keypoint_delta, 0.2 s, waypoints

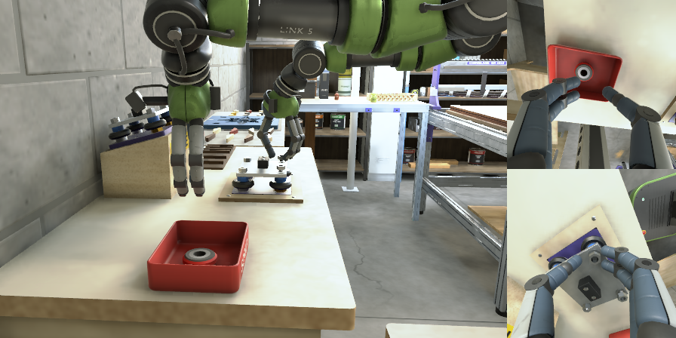R 64 216 1041, 0 100 0, 85 0 -53, 27, tips 0 -23 145, 12 22 146, -12 21 147. L -87 165 605, 0 100 0, -1 0 100, 32, tips 0 25 145, 12 -25 146, -12 -25 147. Base. Camera 291, 0 24 97, 100 0 0

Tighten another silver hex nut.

R501501500494500503502500497t500499500i500500500m500501500 L501500500499500499498499499t500500500i500500500m500499500 B500500500
